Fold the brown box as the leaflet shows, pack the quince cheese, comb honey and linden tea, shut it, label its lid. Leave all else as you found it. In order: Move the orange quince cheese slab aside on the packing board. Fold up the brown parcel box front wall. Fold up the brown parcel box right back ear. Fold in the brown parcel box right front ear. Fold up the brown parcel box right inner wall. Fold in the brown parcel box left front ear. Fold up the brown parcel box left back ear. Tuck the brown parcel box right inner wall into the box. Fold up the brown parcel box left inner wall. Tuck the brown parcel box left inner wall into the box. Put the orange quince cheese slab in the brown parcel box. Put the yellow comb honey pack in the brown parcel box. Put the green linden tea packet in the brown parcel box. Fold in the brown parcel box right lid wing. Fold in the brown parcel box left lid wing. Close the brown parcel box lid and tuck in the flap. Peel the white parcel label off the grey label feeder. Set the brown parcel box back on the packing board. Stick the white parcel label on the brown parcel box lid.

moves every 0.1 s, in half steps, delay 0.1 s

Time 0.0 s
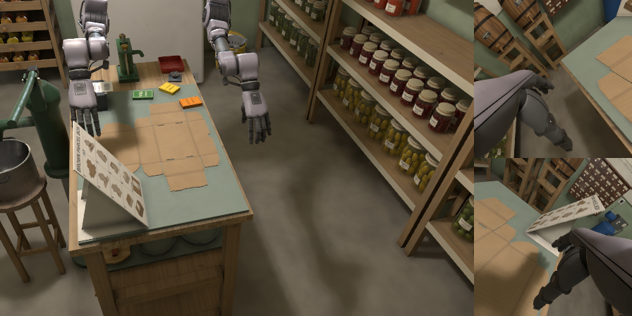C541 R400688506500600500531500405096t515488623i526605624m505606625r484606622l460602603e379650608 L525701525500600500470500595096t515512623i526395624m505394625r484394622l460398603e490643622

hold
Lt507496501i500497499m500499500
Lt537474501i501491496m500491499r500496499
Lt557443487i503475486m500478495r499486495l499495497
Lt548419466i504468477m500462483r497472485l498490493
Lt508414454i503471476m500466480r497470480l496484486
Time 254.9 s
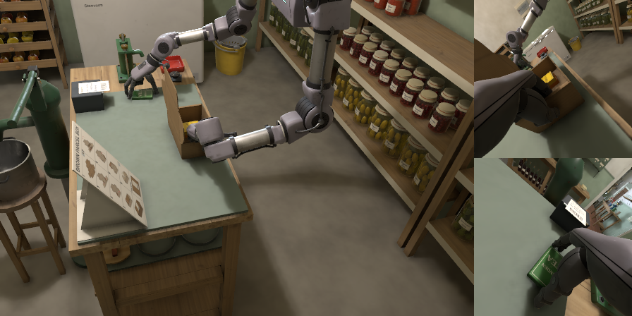C541 R417721605500600500406500466096t515491624i526604625m505605626r489540566l473538560e512651638 L487714514495599516530517406004t515459623i522439625m505439624r488457555l472460551e570658492

Rt500511500i499491500m500490500
Rt500498500i500498500m500490500
Rt501501501m500501500
Rt501509501i500497501m500502500r500500499l500500499
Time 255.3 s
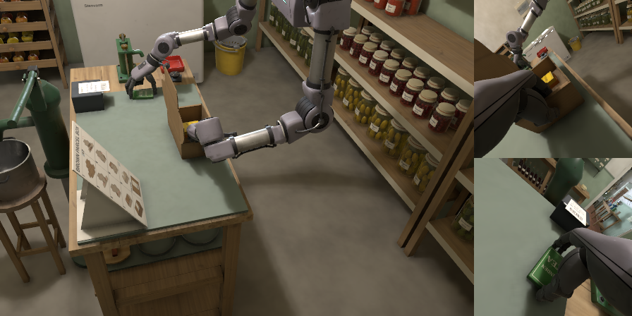C541 R417721605500600500406500466085t514496624i525598625m505594626r489540566l473538560e512651639 L487714514495599516530517406004t515459623i522439625m505439624r488457555l472460551e570658492

Rt501516501i500494501m500500499r500500497l500500497
Ri499493502m500495500
Ri499490501m500494500r500500497l500500497
Ri499489501r500500497
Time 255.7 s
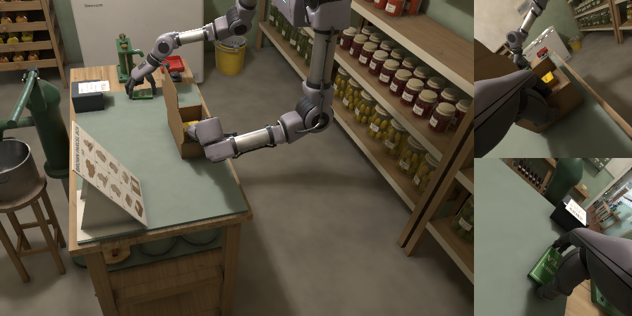C541 R417721605500600500406500466081t515501625i525599626m505596625r489540563l473538557e512651639 L487714514495599516530517406004t515459623i522439625m505439624r488457555l472460551e570658492

Ri499490501l500500498
Rt501513500i499492501r500500497l500500498
hold
Rr500501497l500501498
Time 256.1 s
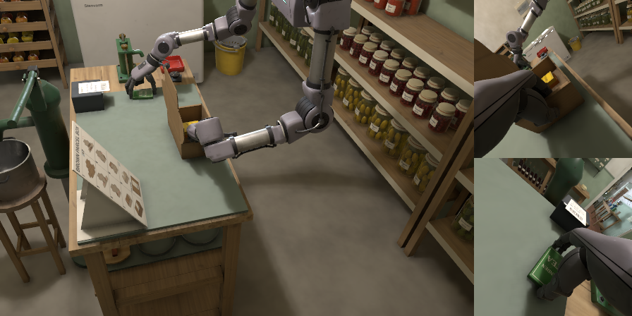C541 R417721605500600500406500466081t515500625i525598625m505595625r489540560l473538554e512651639 L487714514495599516530517406004t515459623i522439625m505439624r488457555l472460551e570658492

hold
hold
R500456500r500501498l500501498
R504416499
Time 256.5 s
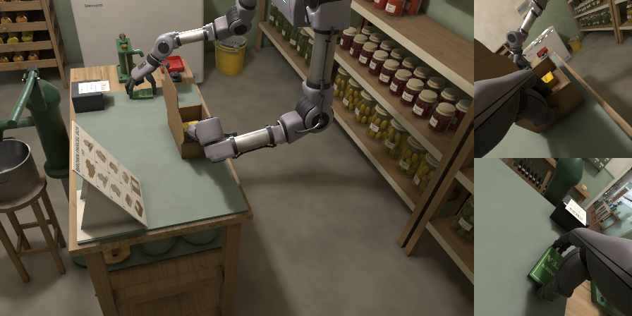C541 R417720605500600500406500466081t515500624i525598625m505595625r488541557l473539552e512651639 L487714514495599516530517406004t515459623i522439625m505439624r488457555l472460551e570658492

R517410492500494500500
R536428479500486500500
R560452464499476499500
R577476456499468499500
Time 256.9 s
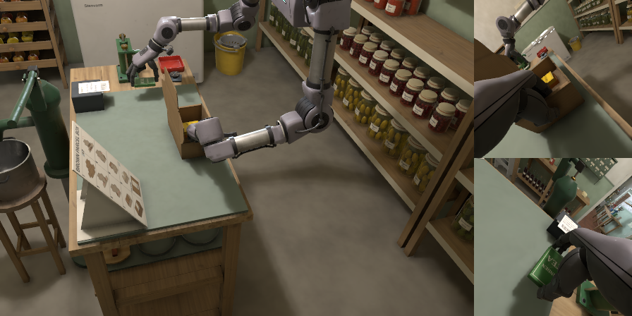C541 R422703602499600500409499460081t515500624i525598625m505595625r488542556l472539551e516649645 L487714514495599516530517406004t515459623i522439625m505439624r488457555l472460551e570658492

R590488449499464499500
R597492445500462500500
R597492445500464500500
R597492445499464499500
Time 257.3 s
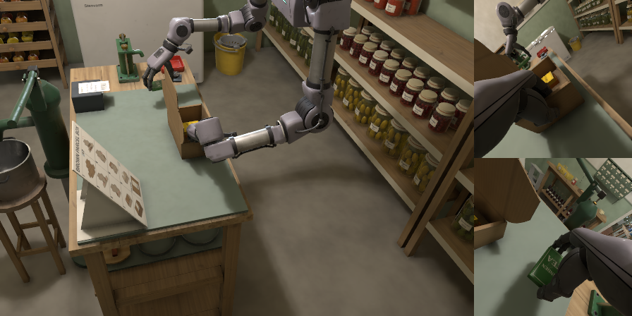C541 R441700592499600501422500438081t515500624i525598625m505595625r488542556l472539551e527650647 L487714514495599516530517406004t515459623i522439625m505439624r488457555l472460551e570658492

R595492446499462499500
R595494446499462499500
R595494446500462497500
R597494445500462497500
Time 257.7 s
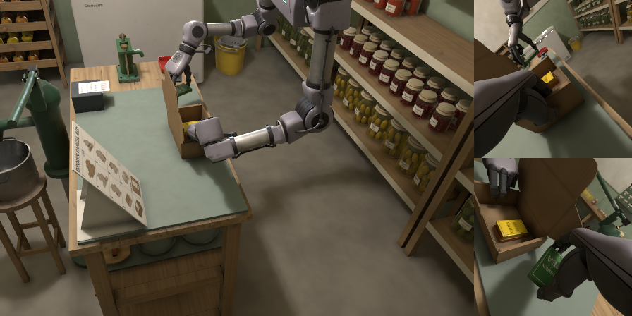C541 R461699581499600500441500419081t515500624i525598625m505595625r488542556l472539551e540652644 L487714514495599516530517406004t515459623i522439625m505439624r488457555l472460551e570658492

R597492445499462499500
R593492446499464499500
R586494444499464499500
R573494446499462499500
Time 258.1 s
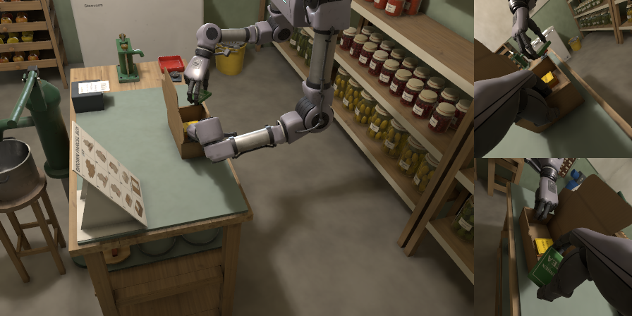C541 R481697570500600500465500406081t515500624i525598625m505595625r488542556l472539551e554654634 L487714514495599516530516406004t515459623i522439625m505439624r488457555l472460551e570658492

R547496451499462499500
R519496456499462499500
R492498463500462500500
R476500467500462500500
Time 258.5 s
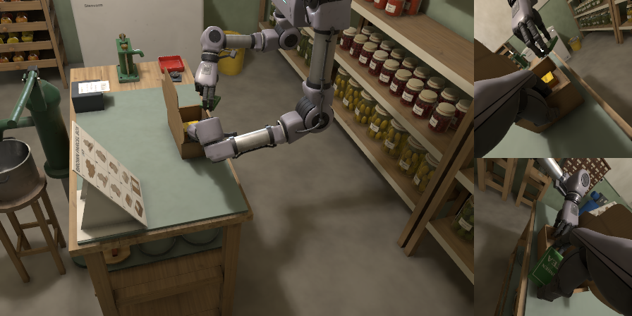C541 R490696560500600500491500400081t515500624i525598625m505595625r488542556l472539551e560655620 L487714514495599516530516406004t515459623i522439625m505439624r488457555l472460551e570658492

R462500470501464499500
R452500471501464499500
R448502473500464500500
R448508473499464499500
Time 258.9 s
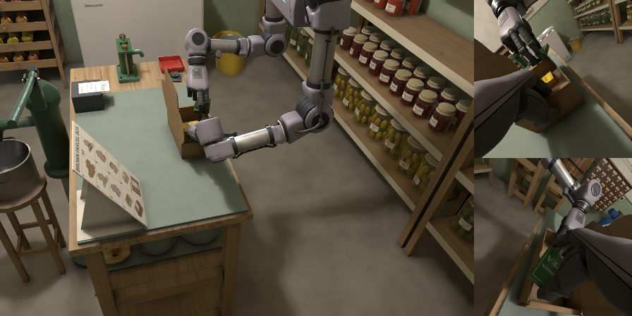C541 R481696554500600501518501402081t515500624i525598625m505595625r488542556l472539551e547658610 L487714514495599516530516406004t515459623i522439625m505439624r488457555l472460551e570658492

R455526468499472499500
R465544467500482500500
R483564474
R493570487
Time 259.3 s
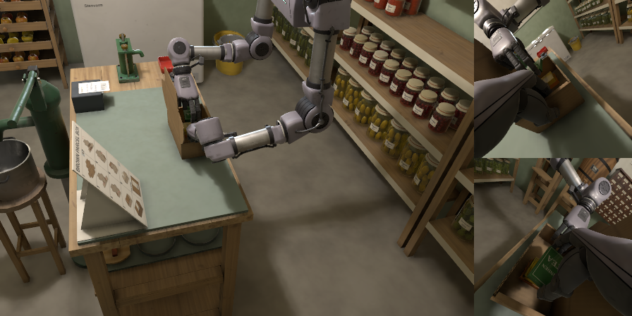C541 R473703547500600500536500407081t515500624i525598625m505595625r488542556l472539551e532659603 L487714514495599516530516406004t515459623i522439625m505439624r488457555l472460551e570658492

R500548497
hold
R500502500
Lt502488496i499510496
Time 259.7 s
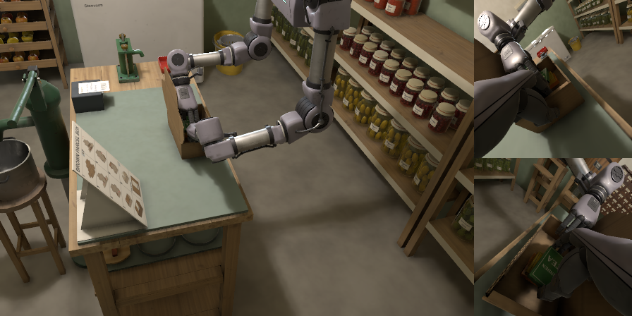C541 R473711546500600500536500407081t515500624i525598625m505595625r488542556l472539551e531658602 L487714514495599516530517406004t515459623i522439625m505439624r488457555l472460551e570658492

hold
R500502500
R500506500500498500500
R500508500
R500510500
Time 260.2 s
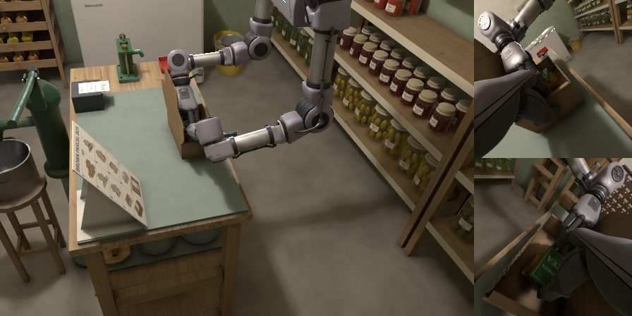C541 R473712546500600500536500407081t515500624i525598625m505595625r488542556l472539551e531658602 L487714515495599516530517406005t516459623i522439625m505440624r488457555l472460551e570658492

R500508500
R500500500
hold
hold
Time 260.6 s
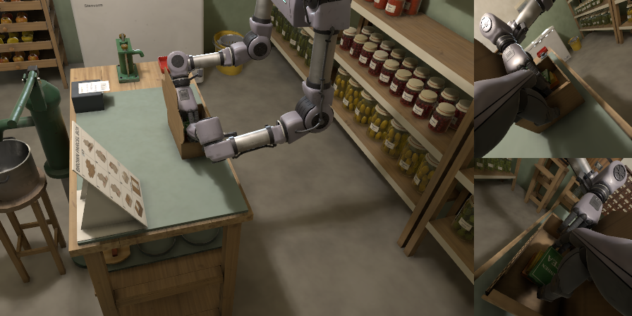C541 R472713546500600500537500407081t515500624i525598625m505595625r488542556l472539551e530658602 L487714515495599516530517406005t516459623i522439625m505440624r488457555l472460551e570658492

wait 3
Rt501511501i500493501m500497500r500501500l500501500
Rt500505501i500497501m500499500
Rt500499500i500501500m500500501r500499500l500499500
Rm500501500r500499500l500499500
hold
Rt500499500i500501500m500501500
Rt500499500i500502500m500502500
Rt500494500i500504500m500505500r500500502l500500501
Rt501493500m500505500r500499505l500499504 Lt501487495i499509497
Rr500498507l501498505
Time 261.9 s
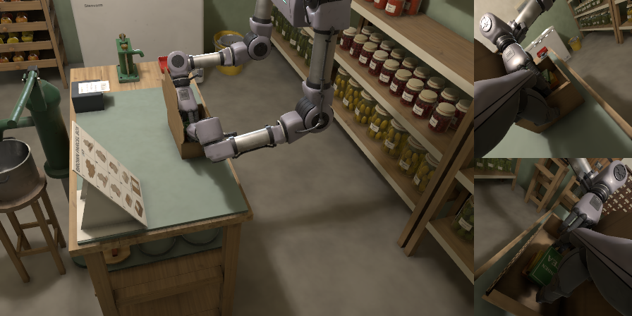C541 R473713546500600500536500407093t514494624i526604625m505600625r488542557l473539551e530658602 L487714515495599516530517406005t516459623i522439625m505440624r488457555l472460551e570658492

Ri500499501r500498506l500498505
Rr500499505l500500504
R500498500r500500503l500500503
R501472501
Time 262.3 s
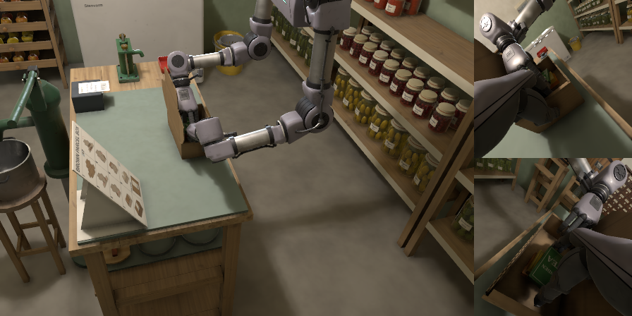C541 R473713546500600500536500407096t515491624i526602626m505602626r489540565l473537558e530658602 L487714514495599516530517406005t515459623i522439625m505440624r488457555l472460551e570658492

R503434506m500501500l500500501 L500500500
R508422520t500497499i500505499m500504500
R514430540
R520450561
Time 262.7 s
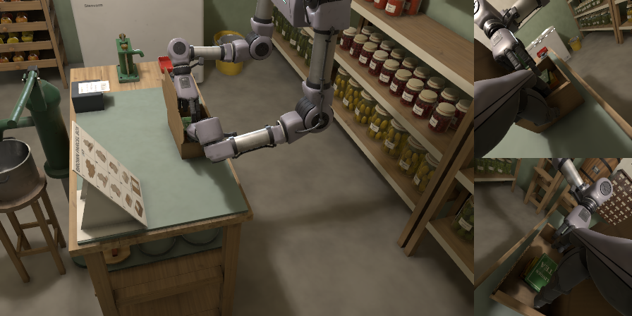C541 R474700549499600500536500407096t515489623i526603625m505605626r489540566l473537559e532659603 L487714514495599516530517406005t515459623i522439625m505440624r488457555l472460551e570658492

R524462579
R527472588 L497500500500504500500
R529472589 L493500499500508500500
R519480562 L492500497500508500500
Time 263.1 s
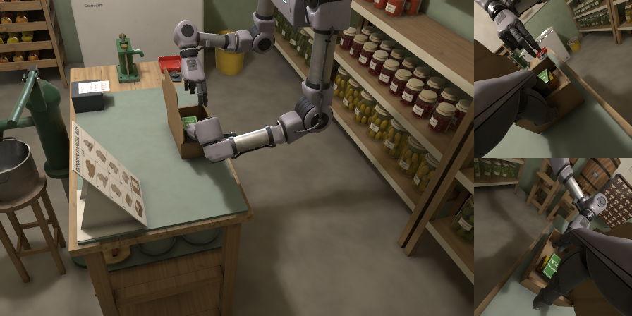C541 R479692565500600500536500407096t515488623i526606624m505606626r489540566l473537559e535659618 L487714514495599516528517406005t515459623i522439625m505440624r488457555l472460551e569658492

R508492528
hold
hold
R500500500
